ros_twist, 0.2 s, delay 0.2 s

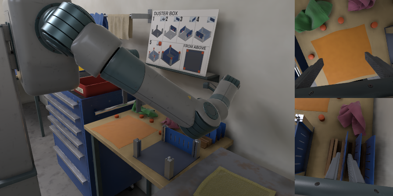R 672 -195 928, -5 42 -91, 99 12 0, 22. L 446 100 983, 0 0 -100, 0 -100 0, 128. Base. Camera -90 -815 1428, 54 77 -36, 82 -57 1

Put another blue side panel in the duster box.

right_twist: {linear: {x: 0.000, y: -0.002, z: -0.001}, angular: {x: 0.00, y: 0.00, z: 0.00}}
right_gripper: {position: 0.022}
left_twist: {linear: {x: 0.000, y: 0.000, z: 0.000}, angular: {x: 0.00, y: 0.00, z: 0.00}}
left_gripper: {position: 0.128}
cmd_vel: {linear: {x: 0.000, y: 0.000}, angular: {z: 0.00}}
